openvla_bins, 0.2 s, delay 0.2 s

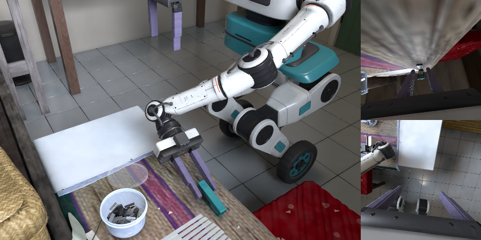R -50 -261 1034, 0 81 59, -55 -49 68, 128. L 63 182 832, 49 79 -36, 84 -31 45, 38. Camera 662, 0 -81 -59

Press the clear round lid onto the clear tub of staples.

128 128 128 128 128 128 255 119 103 123 131 116 133 197
